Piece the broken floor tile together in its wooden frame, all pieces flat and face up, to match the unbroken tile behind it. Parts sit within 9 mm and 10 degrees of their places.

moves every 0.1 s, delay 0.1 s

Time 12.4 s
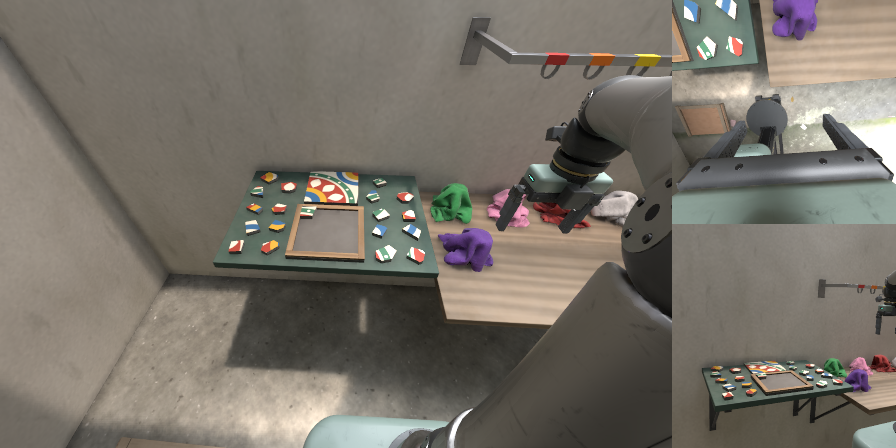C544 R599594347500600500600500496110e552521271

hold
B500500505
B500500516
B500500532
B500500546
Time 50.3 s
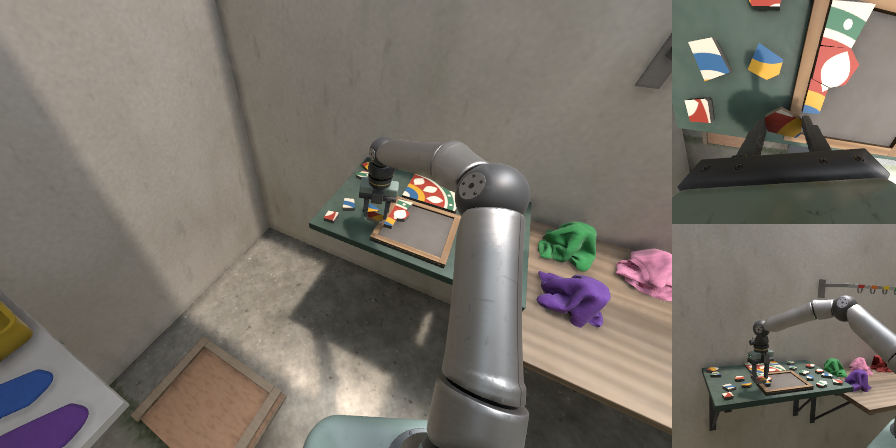C544 R538651417500600500593500463051e563563335

R520500498500542500500
R520500498500542500500e502494495
R521500498500542500500e502495496
R521501498500542500500e501495496
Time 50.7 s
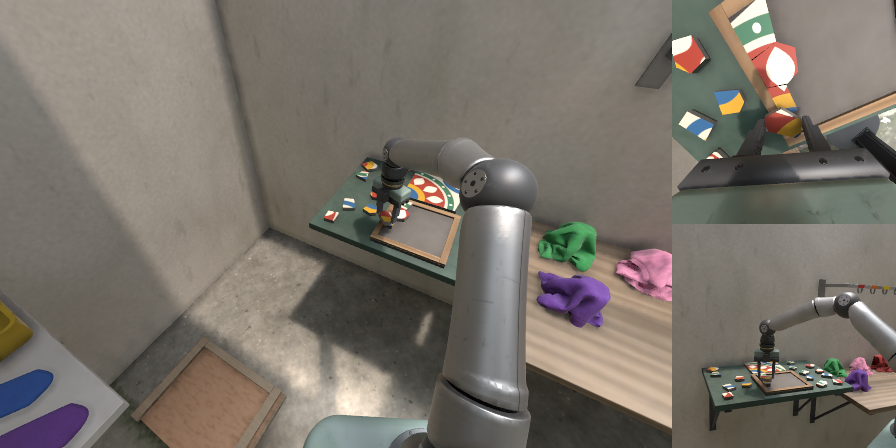C544 R545651417500600500558500419051e563561333

R519500498500541500500
R518501498500536500500
R515502498500530500500
R510502499500522500500
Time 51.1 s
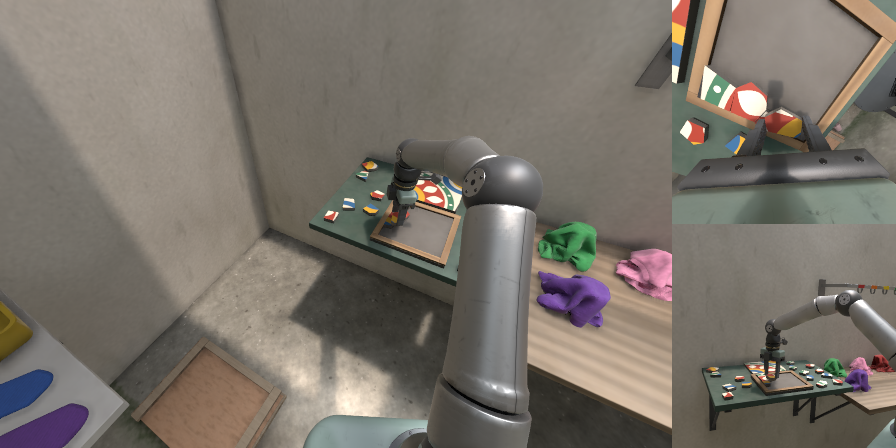C544 R554651416500600500503500400051e563559332

R506501500500513500500
R503500500500506499500
hold
R499500500500500500500
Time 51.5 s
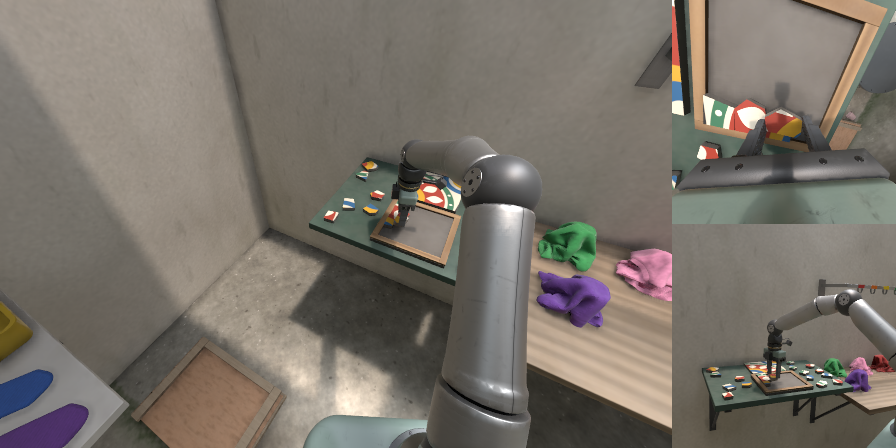C544 R556652416500600500485500401051e562559332

R500500500
hold
R500504500
R501508500
R501509500
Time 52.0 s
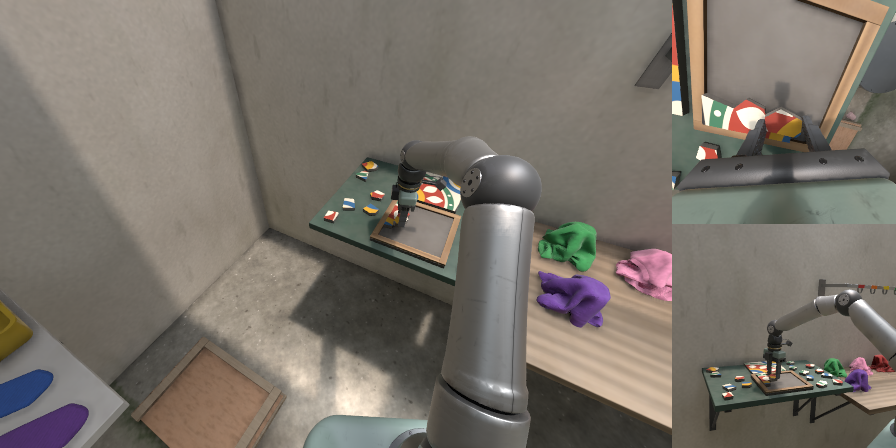C544 R556653416500600500485500401051e562559332

R500508500
R499506501
R500505502
R500504502
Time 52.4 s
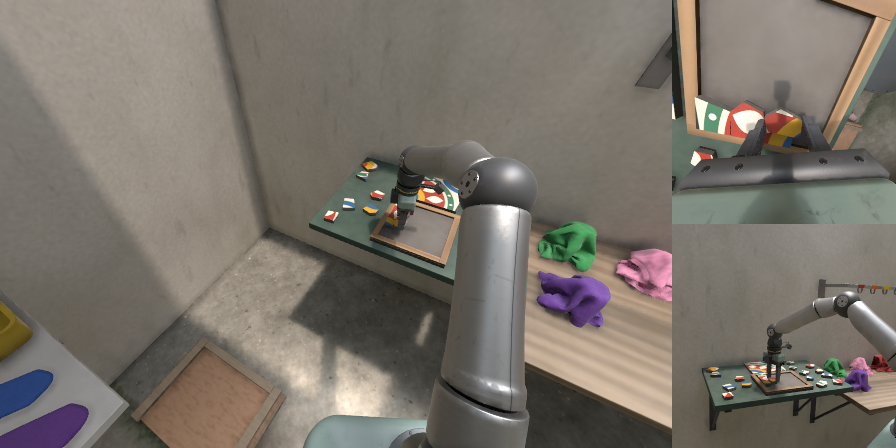C544 R556656416500600500485500401051e563560333

R500504501
R500503500
R501502500500501500510
R500500500500501500506
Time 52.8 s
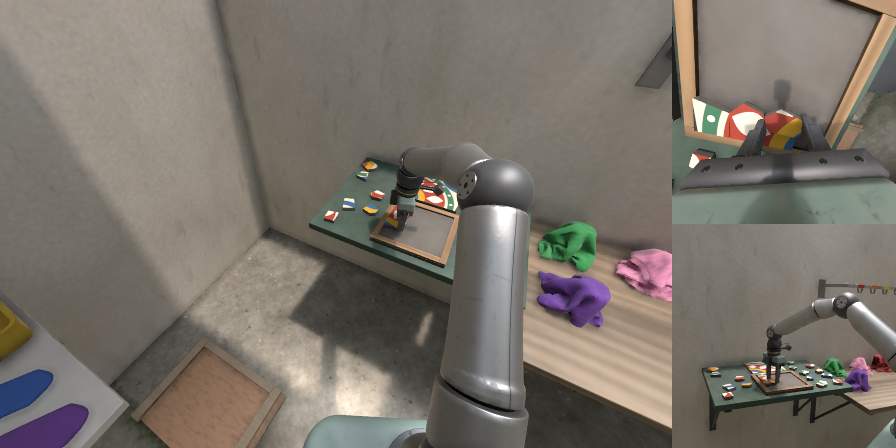C544 R557658416500600500484500401051e562562334

R500500500
hold
hold
hold
R500497500
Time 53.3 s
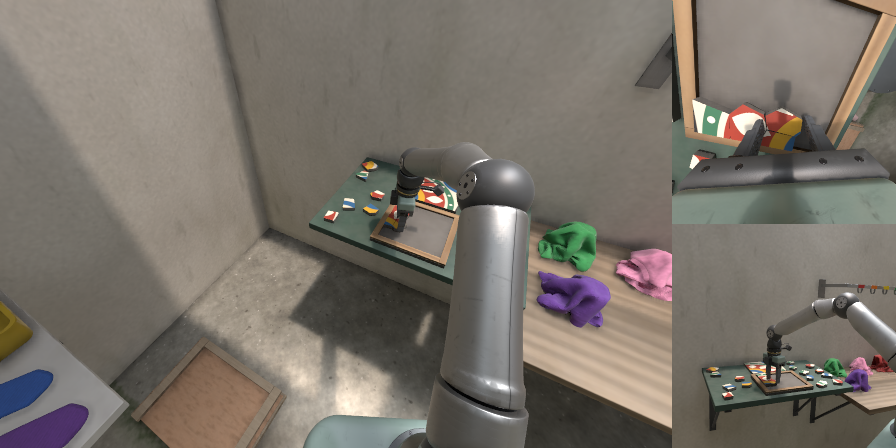C544 R557658416500600500484500401057e562562334

R501494500500499501490
R509490497500496501500
R520488492500492500500e514492490
R534490487500486500500e523491485
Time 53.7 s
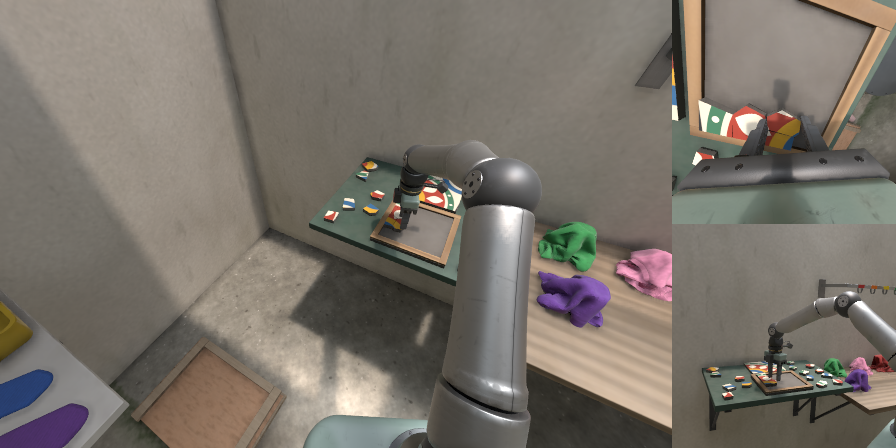C544 R561654415500600500491500400047e566559331

R547495483500480500500e529492483
R554498480500478500500e532494481
R556499479500477500500
R555501480500477500500
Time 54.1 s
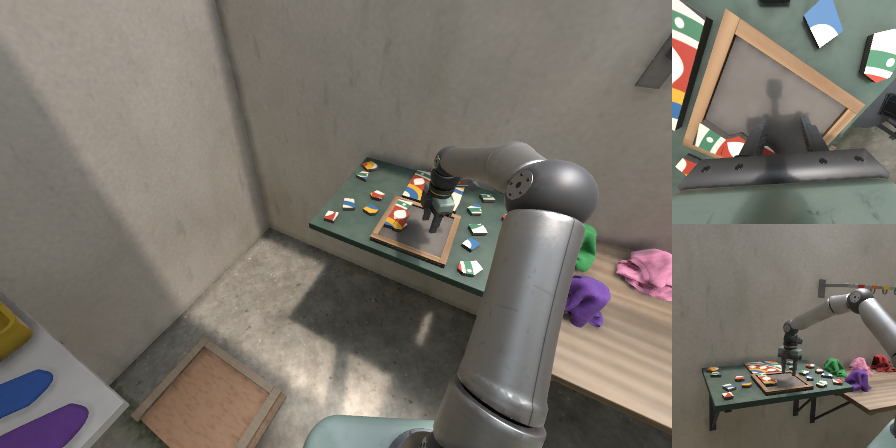C544 R584652406500600500523500403047e579557324

R554502481500478500500
R547504482500480500500
R540506485500483500500
R527509490500488500500e518507492
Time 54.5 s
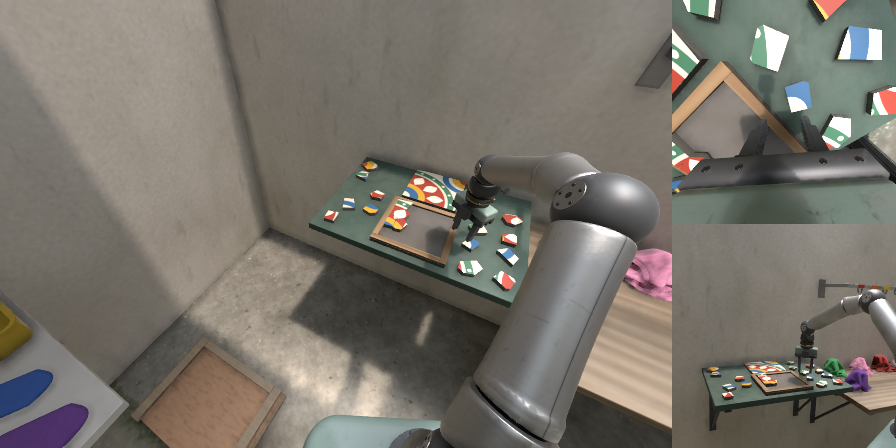C544 R605654399499600500552501414047e590558317

R517511494500493500500e513507496
R508508497e506504499
R502502499500499499500
R500500500
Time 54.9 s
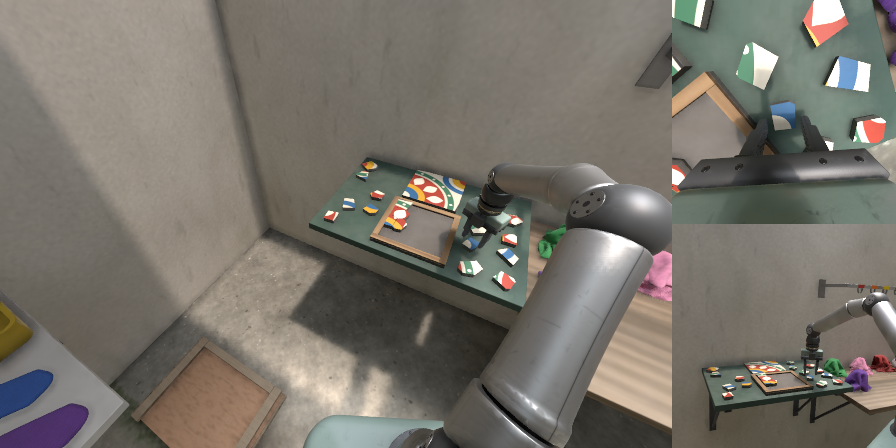C544 R610657397500600500557500418047e594560316

R500500500500500500500
R500501500
R499504500500501500500
R499509501
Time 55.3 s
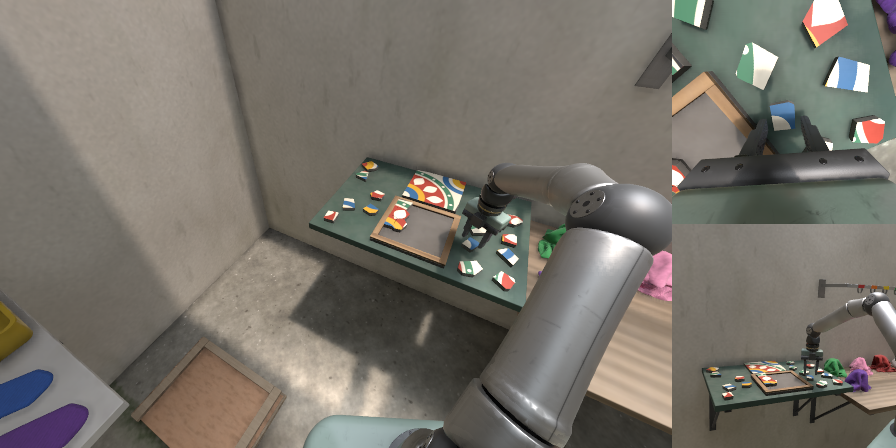C544 R609658397500600500557500418047e594560317

R500510501
R500508500
R500505500
R501503500500501500483
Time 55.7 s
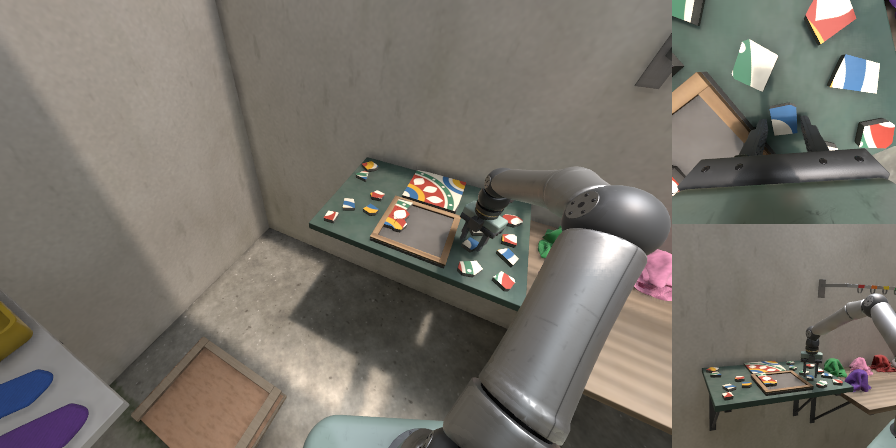C544 R609661397500600500557500418047e594561317

hold
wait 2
R500499500500500500494
R500494500
R498487500500499500500
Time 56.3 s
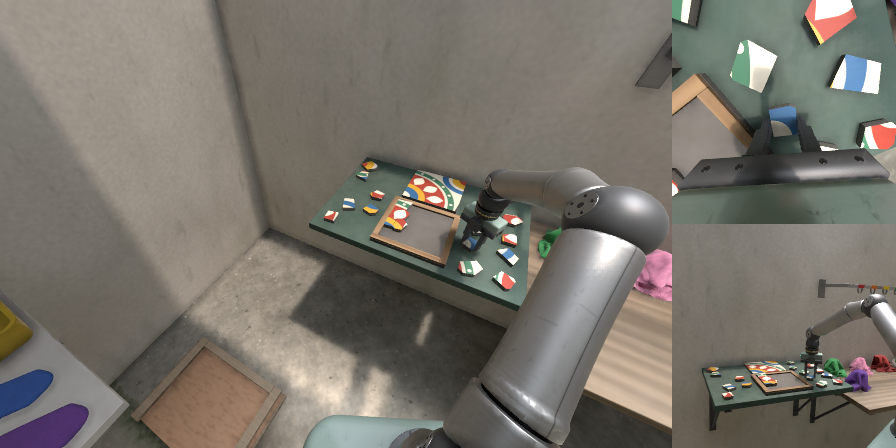C544 R609661397500600500556500417035e594561317

R491480501500498500500
R481477503500496500500
R465482506500493500500
R452488509500491500500e483491504
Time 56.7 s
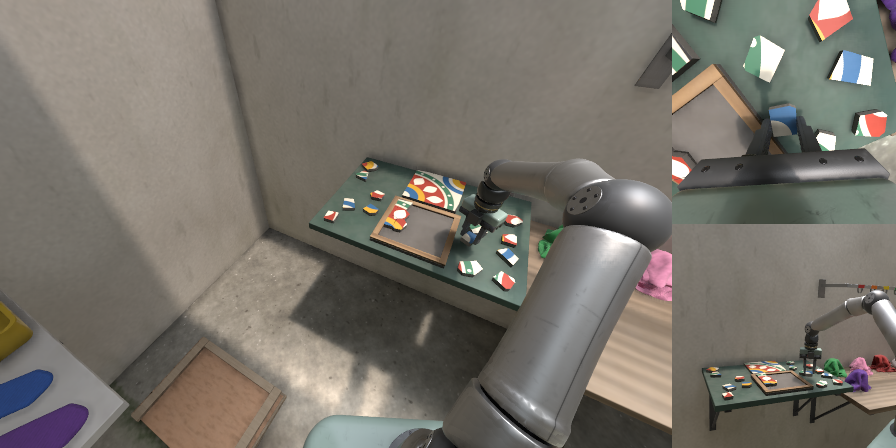C544 R603653398500600501560501420035e589556316

R445494509499490500500e482494507
R445498509500489500500e481496509
R445500510500489500500e480498511
R444500510500489500500e480500512
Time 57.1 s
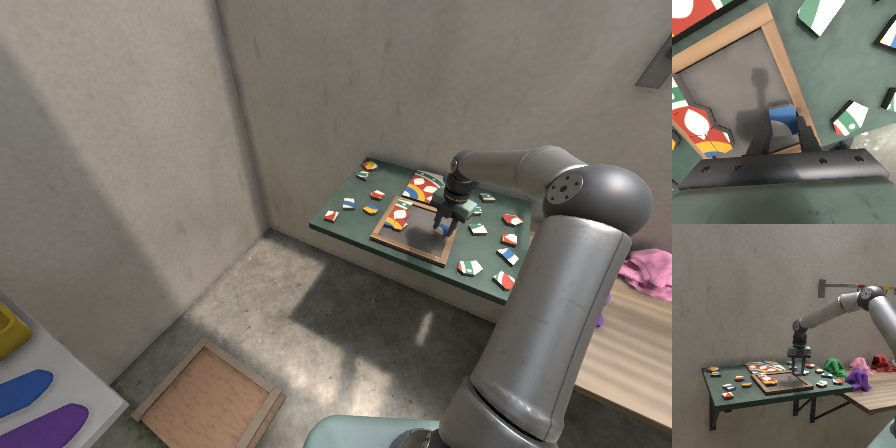C544 R579651402500600500572500430035e581554320

R444500509500489500500
R446501508500490501500
R452501508500491501500
R460501507500492500500
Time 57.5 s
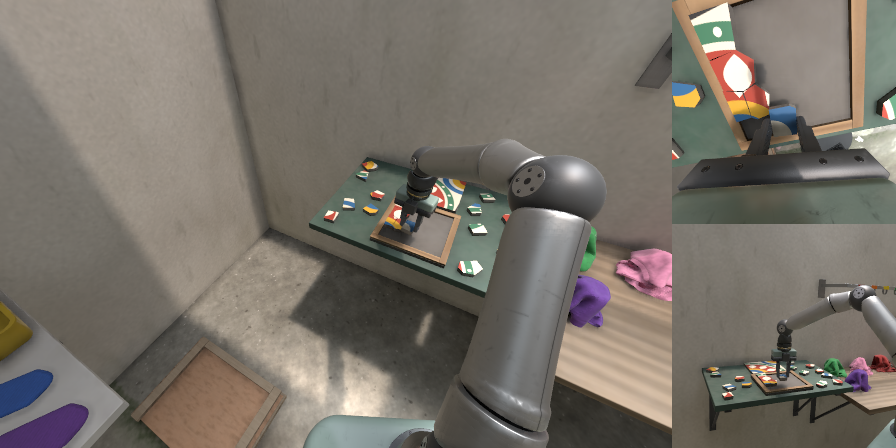C544 R555651406499600500582500443035e571555326

R472501505500495500500
R483502503500497500500
R492501501
hold
